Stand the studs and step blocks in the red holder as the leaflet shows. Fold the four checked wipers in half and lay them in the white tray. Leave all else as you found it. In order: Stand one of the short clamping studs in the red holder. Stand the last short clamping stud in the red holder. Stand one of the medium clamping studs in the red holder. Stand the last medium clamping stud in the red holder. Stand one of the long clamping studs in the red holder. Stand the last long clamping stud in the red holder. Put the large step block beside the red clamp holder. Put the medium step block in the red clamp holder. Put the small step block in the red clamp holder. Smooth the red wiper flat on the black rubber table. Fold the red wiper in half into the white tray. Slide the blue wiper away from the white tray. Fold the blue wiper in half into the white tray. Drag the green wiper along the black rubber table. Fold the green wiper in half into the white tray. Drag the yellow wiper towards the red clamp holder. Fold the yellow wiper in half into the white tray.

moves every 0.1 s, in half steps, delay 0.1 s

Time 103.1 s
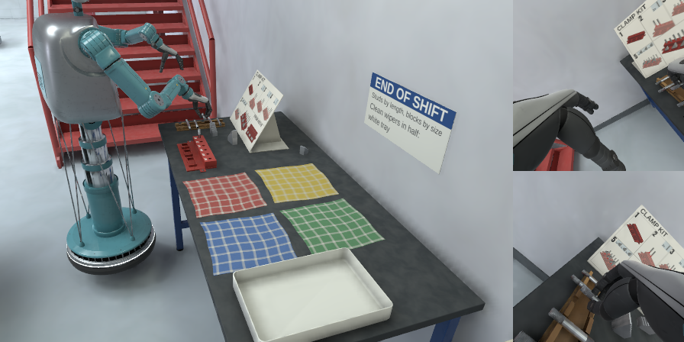C529 R436690739510599505595489529008t516537624i521560625m504560625e392648657 L391643783500600500416500445096t515512623i521394624m504394625e316612817

R501474469518506499500
R502480463523508498500
R503482459526508498500
R502482458526508498500
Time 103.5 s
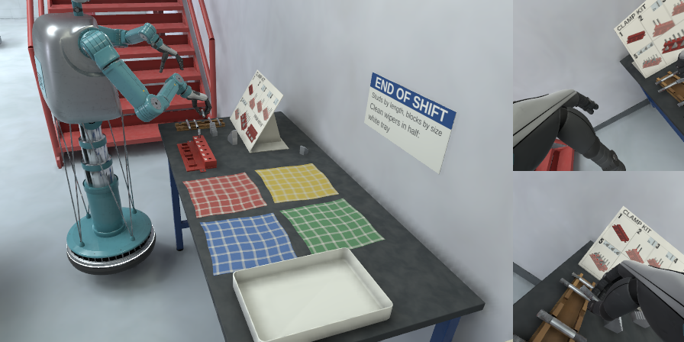C529 R436684734511598517596485523008t516537624i521560625m504560625e391648648 L390643783500600500416500445096t515512623i521394624m504394625e316612817

R502482458526508498500
R503482459526510498500
R503482459526510498500
R500484459524508500500
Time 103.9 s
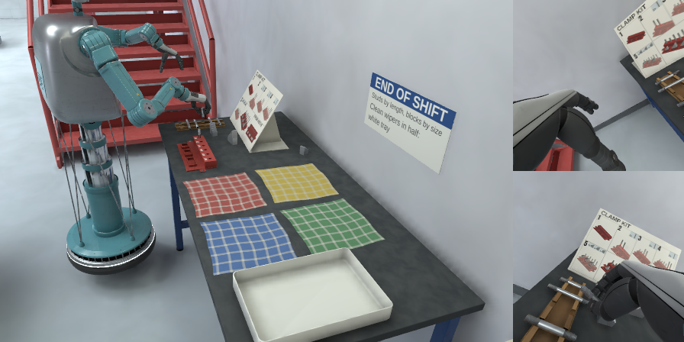C529 R437680725514592537597480512008t516537624i521560625m504560625e386648631 L390643783500600500416500445096t515512623i521394624m504394625e316612817

R500484459525508501500e480488442
R502482460527508500500e478486444
R502482460526510498500e474488448
R500484459526510498500
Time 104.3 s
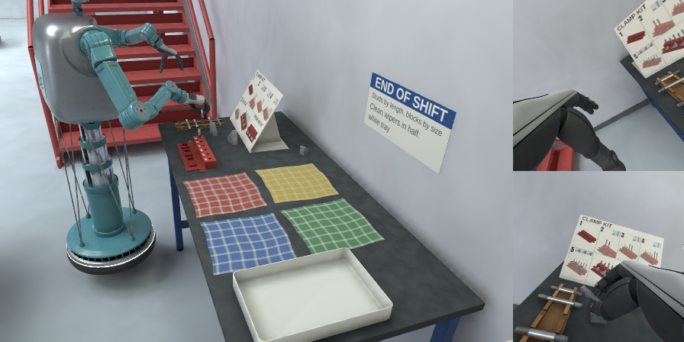C529 R437676718517585550598479504008t516537624i521560625m504560625e383646622 L390643783500600500416500445096t515512623i521394624m504394625e316612817

R502484460526508498500
R503486459526508498500
R503488459526510498500
R502492460526510498500
